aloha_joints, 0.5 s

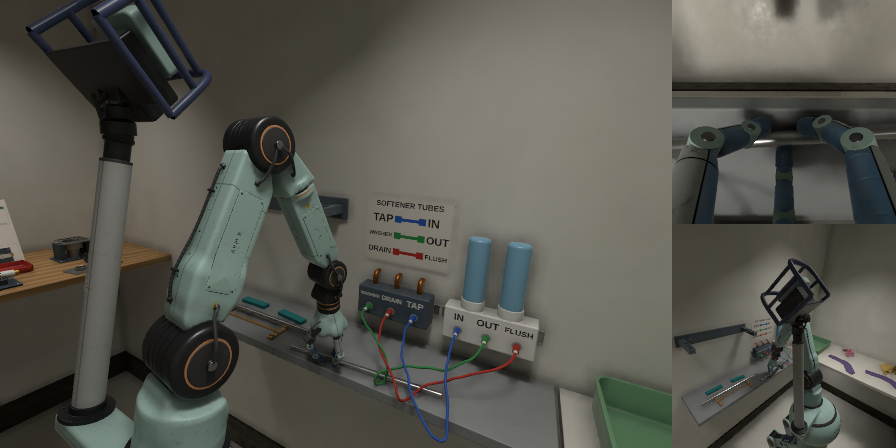R joints 9 7 135 9 20 -77, 333 -49 21, 12 0 -99, 49 87 6, 29, tips 0 -23 146, 20 12 146, -18 11 147. Torso joints 170. Base. Camera -346 -463 542, 84 51 -19, 52 -85 4
[0.155, 0.124, 2.353, 0.149, 0.355, -1.344, 0.20, 0.000, -0.023, 0.146, 0.020, 0.012, 0.146, -0.018, 0.011, 0.147, 0.170, 0.000, 0.000, 0.000]

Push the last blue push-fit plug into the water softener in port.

[0.148, 0.142, 2.322, 0.138, 0.367, -1.328, 0.21, 0.000, -0.023, 0.146, 0.021, 0.012, 0.146, -0.019, 0.011, 0.147, 0.170, 0.000, 0.000, 0.000]
